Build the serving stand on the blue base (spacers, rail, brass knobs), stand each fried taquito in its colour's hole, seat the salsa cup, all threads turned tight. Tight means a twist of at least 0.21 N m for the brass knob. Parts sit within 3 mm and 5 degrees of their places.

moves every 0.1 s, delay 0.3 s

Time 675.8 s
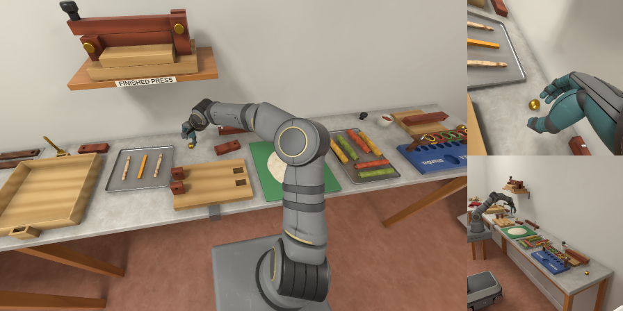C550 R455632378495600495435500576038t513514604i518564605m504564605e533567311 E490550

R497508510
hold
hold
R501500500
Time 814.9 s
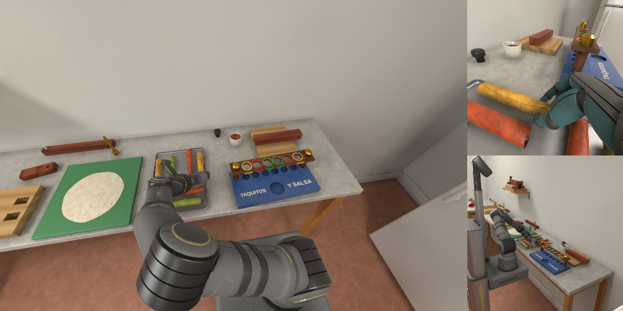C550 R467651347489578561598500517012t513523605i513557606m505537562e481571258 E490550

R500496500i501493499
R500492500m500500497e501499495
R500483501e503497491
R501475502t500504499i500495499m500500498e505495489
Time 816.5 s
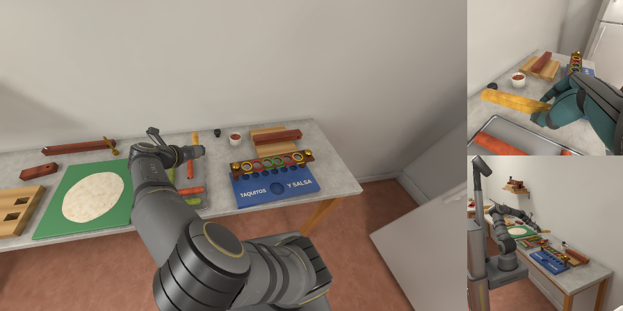C550 R467619350489578562598500518011t513523605i513556606m505537557e492561255 E490550

hold
hold
hold
R502500501
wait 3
R510497502496499500500
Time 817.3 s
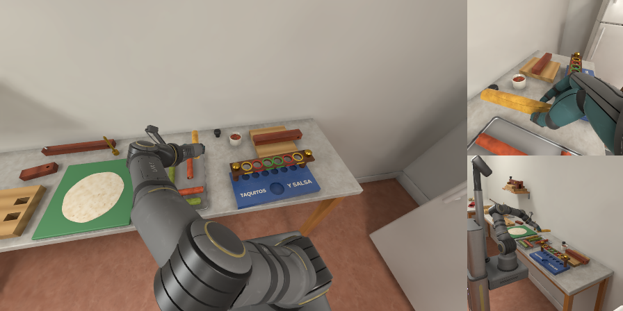C550 R466618350489578562598500518011t513523605i513556606m505537557e492561255 E490550

R519493504491497499500
R532489505485495497500
R539487506482494496500
R542486506480494495500
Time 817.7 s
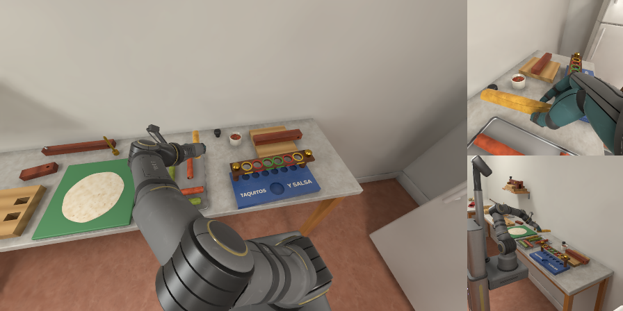C550 R468617350489579560598500518011t513523605i513556606m505537557e493561255 E490550

R543486506479493495500
R543486506479493494500
R544486506480493494500
R543486507480494493500
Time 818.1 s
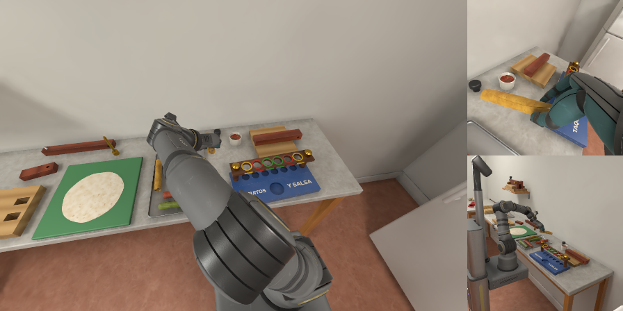C550 R481613351489591540597500525011t513523605i513556606m505537557e503553260 E490550

R543486507480494492500
R542486507480493492500
R542487506480493492500
R542487506480493492500
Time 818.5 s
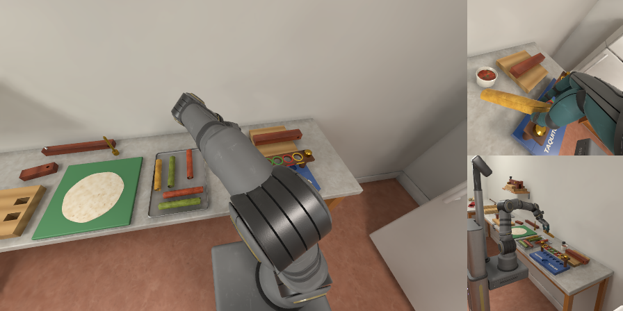C550 R497608353495599515594500534011t513523605i513556606m505537557e512549266 E490550

R542487506481493491500
R542487506481493490500
R542488506481493490500
R542488506481493490500
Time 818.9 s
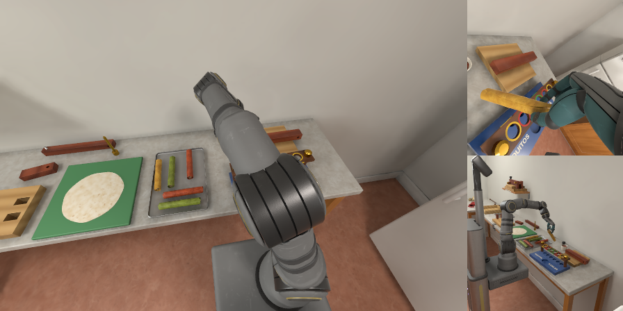C550 R512604354505599490591500542011t513523605i513556606m505537557e512549271 E490550

R542489506482493489500
R542489505482493489500
R542491505482493488500
R542493505482493488500
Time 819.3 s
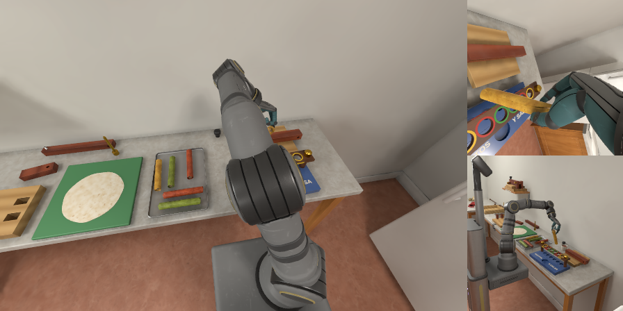C550 R528599355519593468587500549011t513523605i513556606m505537557e510551277 E490550

R541497505483493488500
R541501505483493488500
R539504504484494488500t499505499m500500499
R532505503487495489500
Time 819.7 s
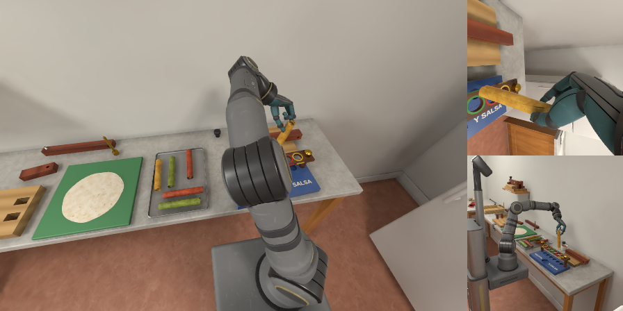C550 R543596357535580451582499557011t513523605i513556606m505537557e508554284 E490550

R523504502491496492500
R513502502
R505501501
hold
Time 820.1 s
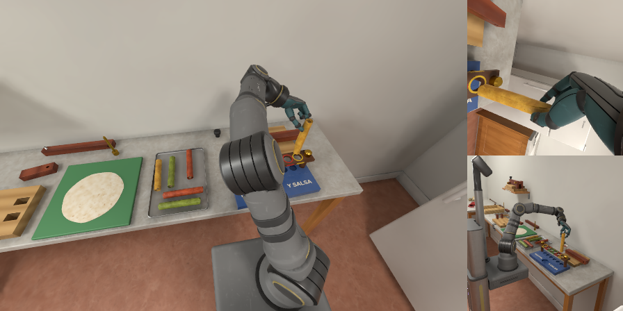C550 R557596357549563440578499563011t512523605i513556606m505537556e507557290 E490550

hold
hold
R501502500
R501505501501500500500
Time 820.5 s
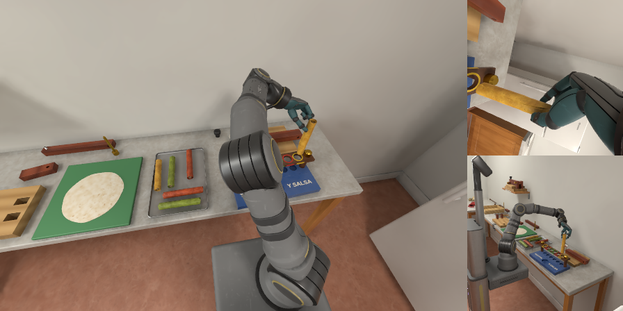C550 R559597358551561439577499564011t512523605i513556606m505537556e507558291 E490550

R500510501502499499500
R500513501503499499500
R500510500
hold
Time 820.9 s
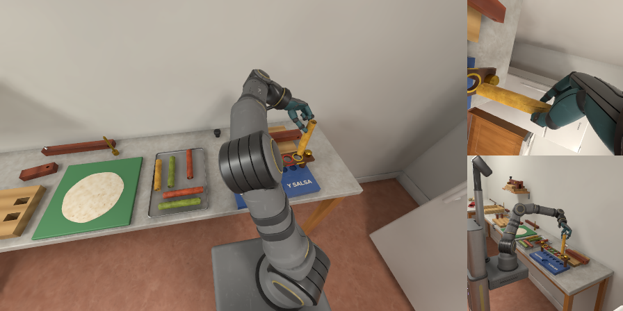C550 R559598358551561440577498564011t512523605i513556606m505537556e507558291 E490550

R501501500
hold
hold
R500504500500500501500
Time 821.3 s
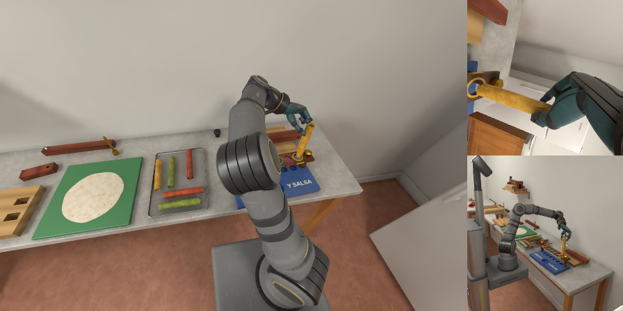C550 R559601358552562442576496564011t512523605i513556606m505537556e506558290 E490550

R500510500
R500523500
R501534500
R501539501
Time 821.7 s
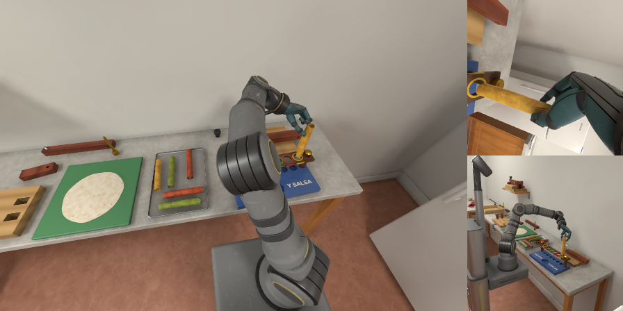C550 R559602358552562442576497564011t512523605i513556606m505537556e506558290 E490550

R501537501
R500529500
R500521500e492509505
R500515500
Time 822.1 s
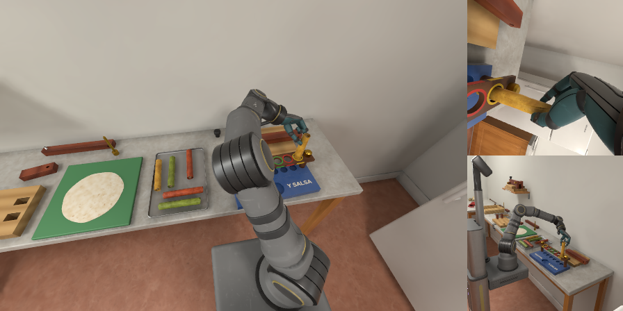C550 R559614358552562441576497564011t512523605i513556606m505537556e504561292 E490550

R501512500
R501509500
R501507500t501505499
hold
